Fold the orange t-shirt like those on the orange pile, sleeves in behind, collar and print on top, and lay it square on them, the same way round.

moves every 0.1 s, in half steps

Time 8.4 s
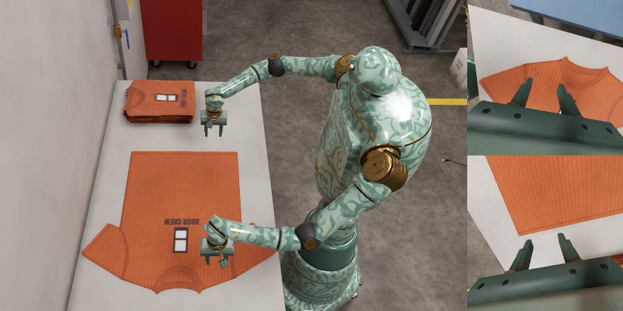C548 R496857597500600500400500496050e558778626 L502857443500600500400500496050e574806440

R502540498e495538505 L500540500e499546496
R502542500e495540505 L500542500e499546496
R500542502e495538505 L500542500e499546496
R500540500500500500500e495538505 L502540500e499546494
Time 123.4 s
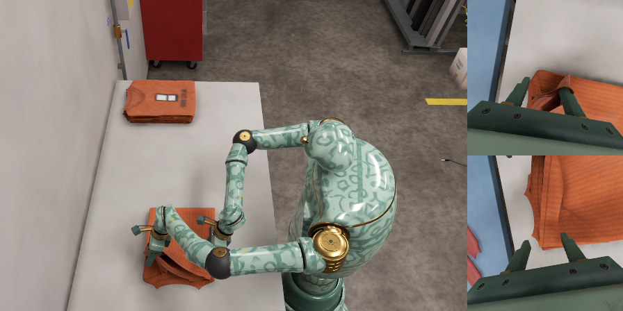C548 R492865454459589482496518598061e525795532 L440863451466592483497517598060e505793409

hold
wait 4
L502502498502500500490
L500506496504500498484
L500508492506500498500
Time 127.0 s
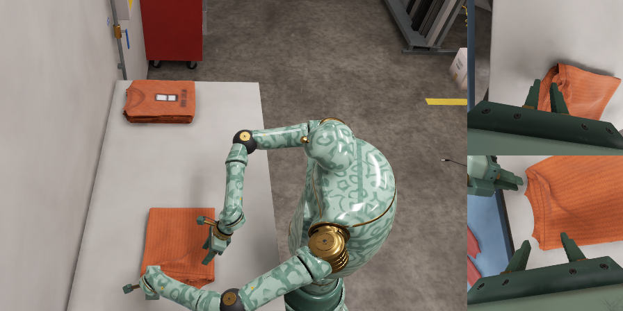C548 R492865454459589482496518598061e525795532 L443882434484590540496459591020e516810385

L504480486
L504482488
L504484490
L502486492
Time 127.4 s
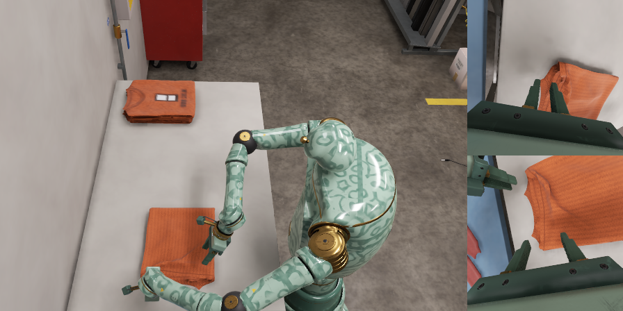C548 R492865454459589482496518598061e525795532 L444878431484591540497459591020e516809382

L502490494
hold
hold
hold
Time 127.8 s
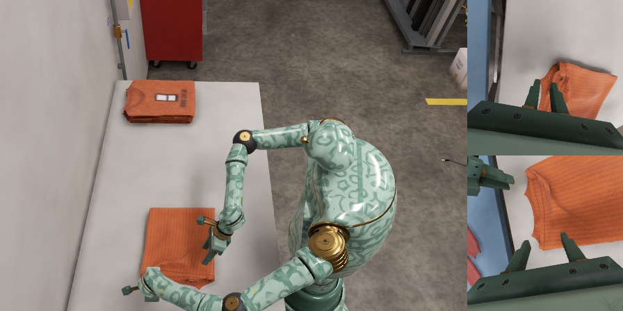C548 R492865454459589482496518598061e525795532 L444877430485591540497459591020e517808381

L500490500496500500540
L500478498490500500500
L500468496484500502500
L502464494478500502500
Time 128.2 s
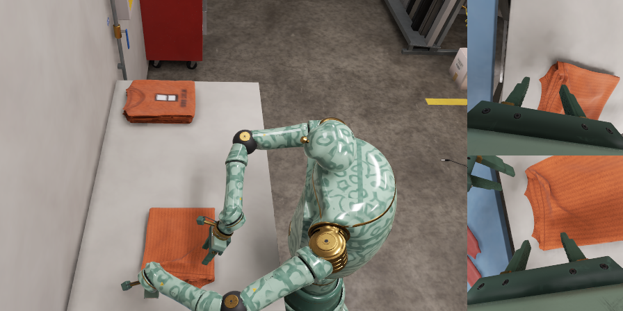C548 R492865454459589482496518598061e525795532 L444872430484593532497467594060e516805381

L500468494476500502500
L500474494474500502500
L500480496474500500500
L502482496474500500500
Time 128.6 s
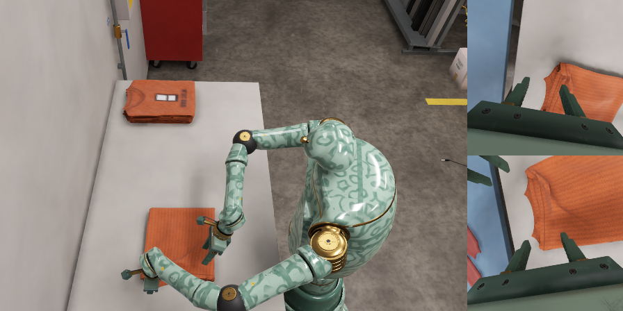C548 R492865454459589482496518598061e525795532 L444867429483598514497485599060e513799383

L502484496476500500500e486474522
L502484498476502500500
L502486498474502500500
L502490498474500500500
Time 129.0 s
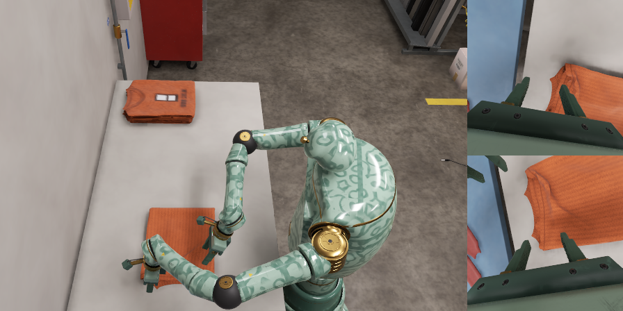C548 R492865454459589482496518598061e525795532 L444865428484599496497504600060e511795388

L502492500476500500500
L504492500476500500500
L504494500480500502500
L502496500486500502500
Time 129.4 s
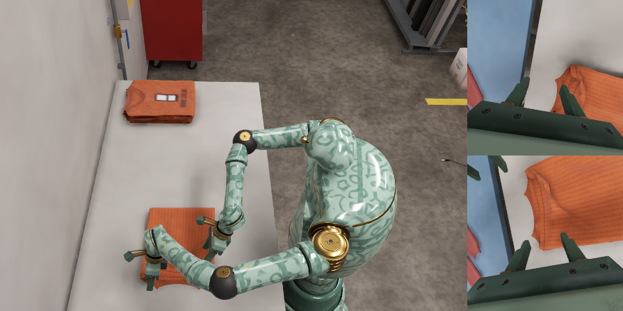C548 R492865454459589482496518598061e525795532 L445863428483597481497519598060e508793394

hold
hold
hold
hold
B502493495
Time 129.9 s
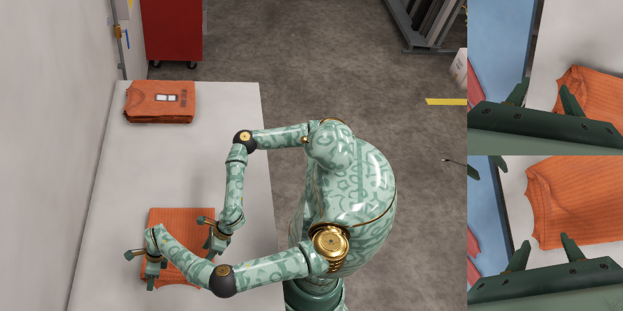C548 R492865454459589482497518598061e525795532 L445863428483596479497520598060e508793395

B506481487
B510468478
B513456470
B515447464
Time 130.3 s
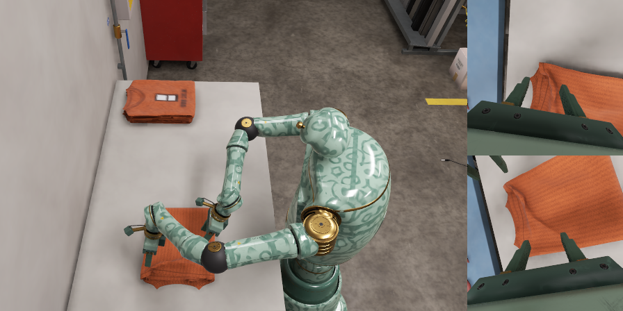C548 R489866478457589486504518598061e527795550 L440864456482596481504520598060e502793414

B516442460
B517441460
L502498500 B517443461
B515449465
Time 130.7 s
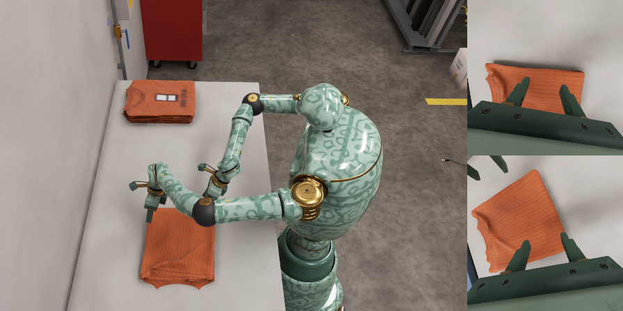C548 R488865513456589490514518597061e534795584 L437863496480596482514521597060e493793452

L502498498500500500500 B512457471
B509469479
B506482487
hold
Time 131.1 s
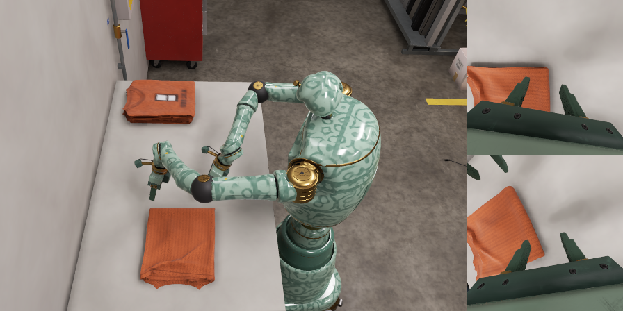C548 R489865536456589492520518596061e540795603 L437863522479596483521521596060e490792474

hold
hold
hold
hold
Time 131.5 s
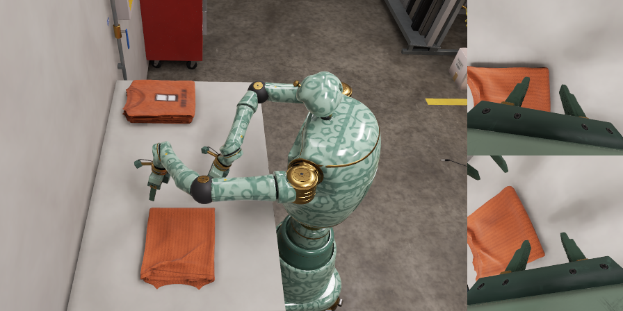C548 R489865535456589493520518596061e540795603 L437863522479596484520521596060e490793474

hold
hold
hold
hold
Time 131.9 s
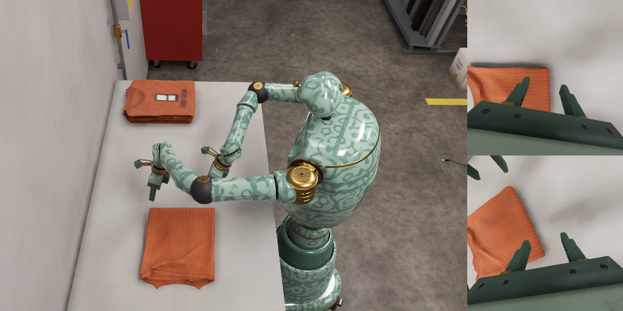C548 R489865535456589493520518596061e540795603 L437863521479596484520521596060e490793474

R501504494500498498500 L501502498500498500500
R502508483497494497500 L503508493498494500500
R502514473497490495500 L504514491498492499500
R503518469496488493500 L504518491498490499500
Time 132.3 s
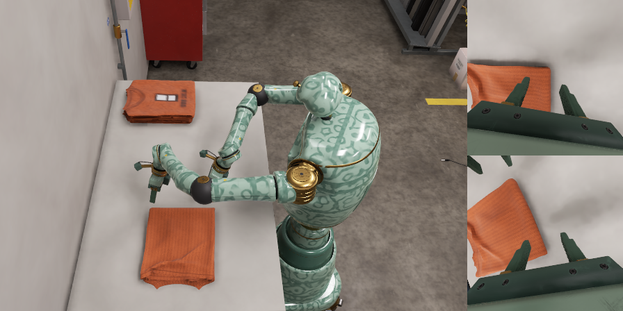C548 R489868531459591489516519597061e540797601 L438866520480596482516521596060e490793474

R502520467496486491500 L504522489498488499500
R502522465494486491500 L503524487496486499500
R502524467494486491500 L504524489496486499500
R504526472494484491500 L504524491498486499500
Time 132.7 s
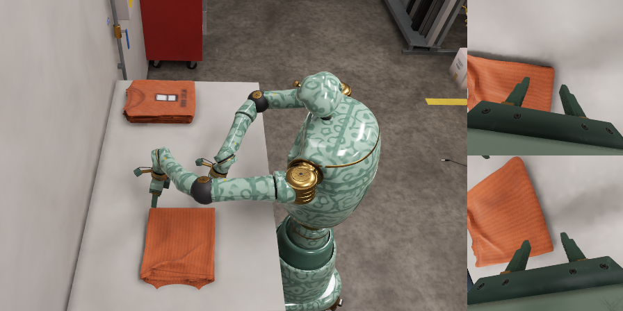C548 R489873524467593482507522597061e540802596 L438871518483596478507524597060e491796476

R503526477494484491500 L504526493498486499500
R504526481494486491500 L503528493496488499500
R505526485496488491500 L503526493496490499500
R504526491496490493500 L503526495498490500500
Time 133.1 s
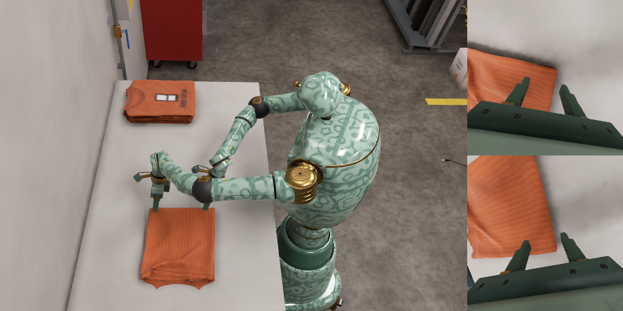C548 R490879520475594475499525597061e541806592 L438877516487596474499526597060e491800480

R503528493497494497500 L501528498
R501528496 L500528500
R501528498 L502528500
R500526498 L502526500500500500500
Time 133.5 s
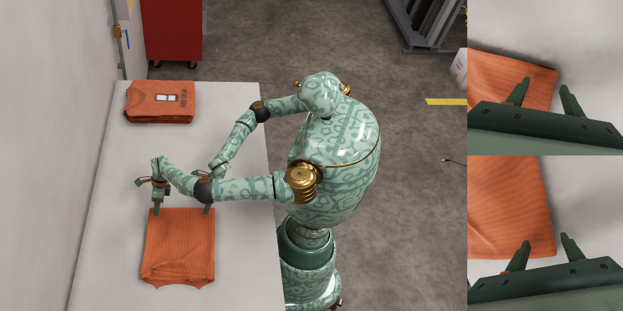C548 R490885519477594474497526597061e542811590 L438883516487596474497526597060e492804482

R500522500 L502520500
R502514500 L500514500
R502506500 L500506500
R502502500
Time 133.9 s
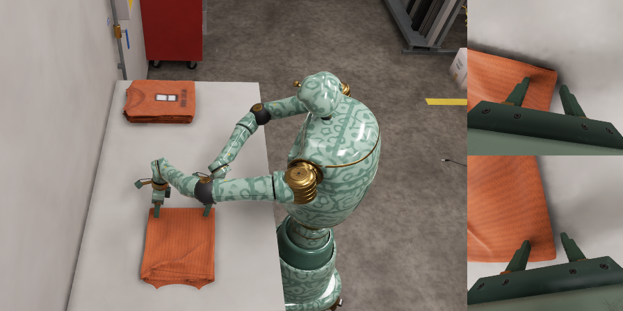C548 R490888519477594474497526597061e543813589 L438886516487596474497526597060e493806483

hold
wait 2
R500500500 L502502500
R500502500 L502504500
R500504500 L502504500
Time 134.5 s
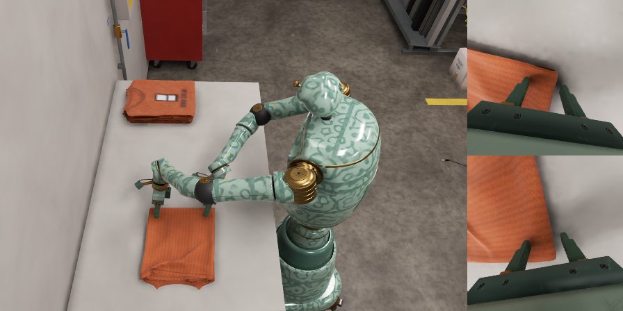C548 R490888519477594474497526597061e543813589 L438887516487596474497526597060e493806483

R500506500 L500504502
L500504502
R500504500 L502504500
R500504500 L502504500
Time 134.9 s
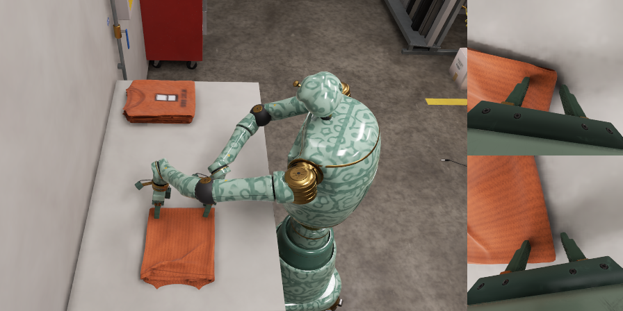C548 R490890519477594474497526597061e543814588 L439888516487596474497526597060e493807484

R502504500 L502506500
R502504500
R500504500 L500504500500500500503
R500506500 L500506500500500500503
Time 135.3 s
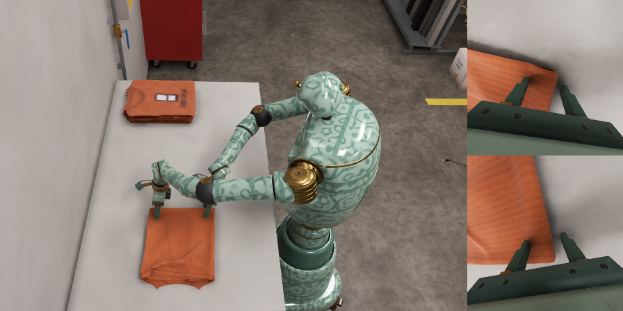C548 R490890519476594474497526597061e543814588 L439888516487596474497526597062e494807484

L500506502
L500504502
R500504500500500500503
R500504500500500500503
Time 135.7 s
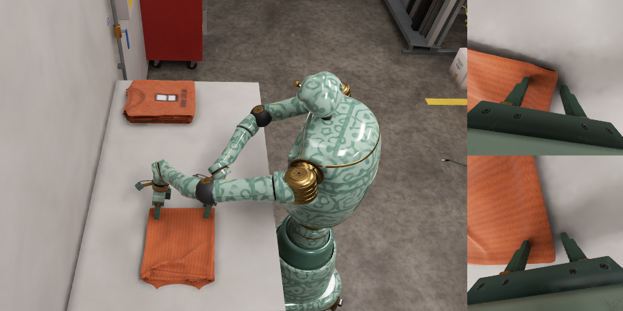C548 R490890519476594475497525597063e543814588 L439888516487596474497526597062e494807484

hold
hold
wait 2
R500506502498500499493 L500504502500500500494
L500506502
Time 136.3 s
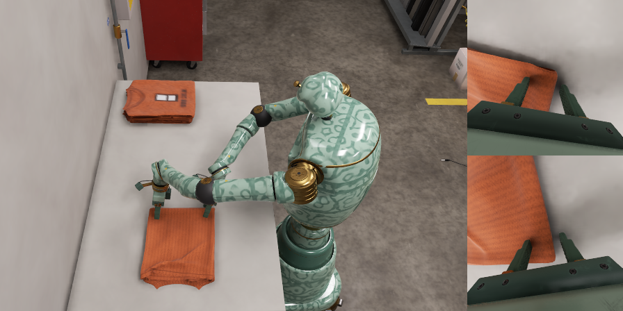C548 R490890519477594474497526597055e543814588 L439888516487596475497525597056e494807484

hold
R500504498500500500500
R500504500500500500495 L500502500498500500494
R500506500 L500504500
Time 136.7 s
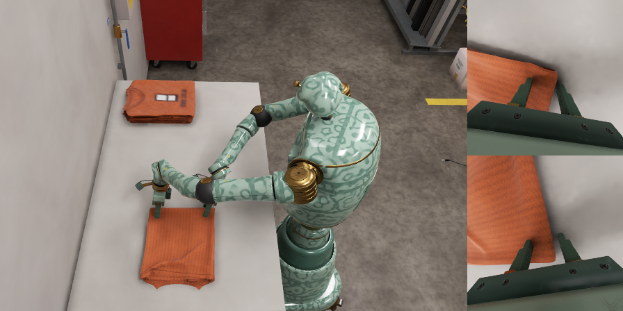C548 R490891519477594475497525597050e543814588 L439888516487596474497526597049e494808484

hold
L500504498500500500500
R500504498500500500494 L500504498500500500495
L500506498
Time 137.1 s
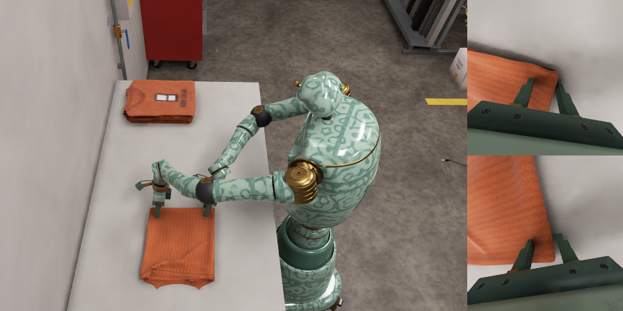C548 R490891519476594475497525597045e544814588 L439889516487596474497525597044e494808484

R500504498
hold
R500504498498500500493 L500504498498500500494
hold
R500504500 L500504498
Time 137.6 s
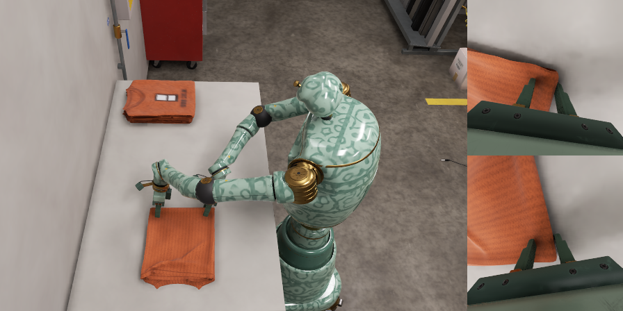C548 R490891519476594475497525597038e544815588 L439889516487596474497526597038e494808484

hold
hold
hold
hold
hold
R500506498
hold
R500504498
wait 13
R500506498
hold
R500504498
hold
hold
hold
hold
hold
hold
hold
L500506498
hold
R500506498 L500504498
hold
hold
R500504498
hold
hold
hold
hold
hold
hold
hold
hold
hold
hold
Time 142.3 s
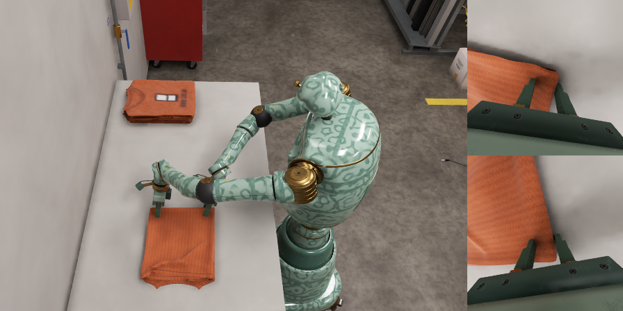C548 R490891519476594475497525597038e544815588 L439889516487596474497526597038e494808484

R500506498498500499494 L500506498500500500490
L500506498500500500490
R500506498
R500504498500500500497 L500502498500500500504
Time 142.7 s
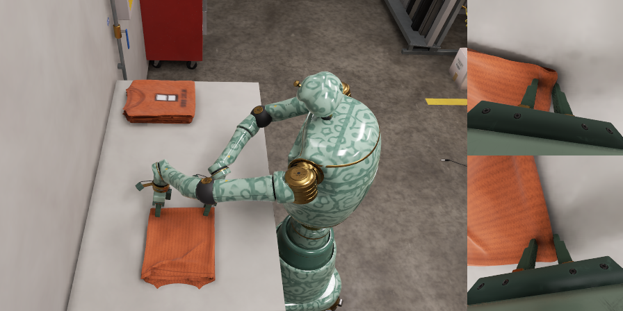C548 R490891519477594474497526597033e544815588 L439889516487596474498526597029e494808484

R500504498500500500490 L500504498
hold
R500504500500500500503 L498504500500498500490
L499506502500498500490
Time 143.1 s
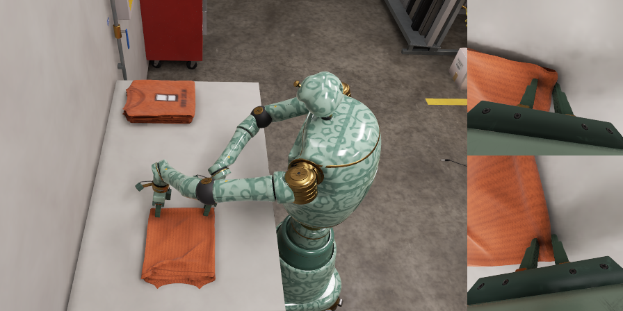C548 R490891519477594474497526597026e544815587 L439889516487596474497526597023e494808484

R499506502500500500500 L498504500
L500502500500500500503
R499506502500500500490 L500504500500500500496
R499504502500500500490
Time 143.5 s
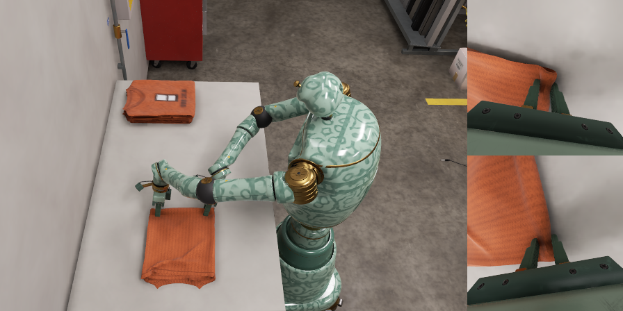C548 R490891519476594474497526597018e544815587 L439889516487596474497526597020e494808485

R499504502500500500490
R500504502500500500503
R500504502500500500495 L500504500500500502490
L500504500500500502490
